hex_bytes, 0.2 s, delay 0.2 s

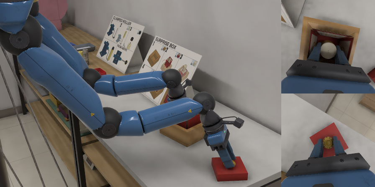R 275 716 1056, 40 90 -14, -33 0 -94, 35. L 161 706 1334, 29 92 25, 64 0 -76, 46. Base. Camera 763, -1 40 92, 100 4 0

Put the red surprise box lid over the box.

800800800800800800A637F88008098008008005AC800800800
